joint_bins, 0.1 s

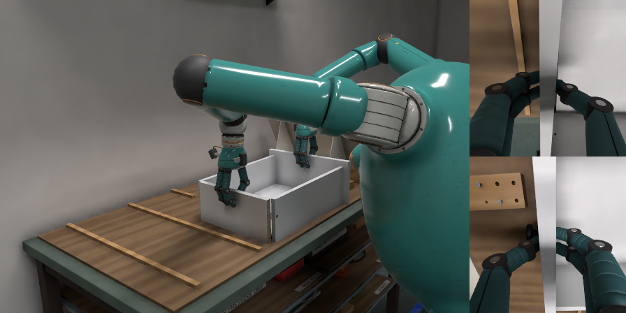R joints 122 67 -111 110 105 -65 -31, 455 -205 123, -1 -2 -100, -1 100 -2, 9, tips 0 -13 144, 12 14 146, -12 13 146. L joints 110 63 -97 110 -83 71 -26, 456 167 99, 1 2 -100, -6 -100 -2, 8, tips 0 14 145, 12 -12 146, -12 -11 146. Torso joints 450. Base. Camera -259 977 480, 64 -73 -24, -76 -65 -3

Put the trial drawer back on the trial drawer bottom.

128 128 128 128 128 128 128 0 128 128 128 128 128 128 128 128 128 129 127 126 127 129 127 130 0 128 128 128 128 128 128 128 128 128 128 128 128 128
